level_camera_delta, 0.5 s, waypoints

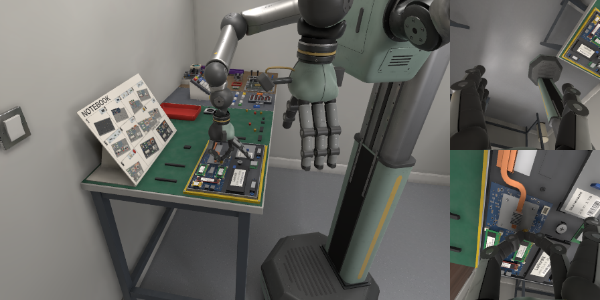R -12 574 888, -1 100 0, 98 1 21, 0, tips 0 -9 145, 23 96 134, 0 5 143, -23 99 132. L 146 260 468, 0 100 0, -17 0 98, 126, tips 0 76 145, 23 -74 147, 0 -74 147, -23 -74 147. Base. Camera 620, 0 52 85, 100 0 0

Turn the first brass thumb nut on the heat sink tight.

R500493500500594499500t500500500i500501499m500503503r500499501 L497501499500501500500 B501500500
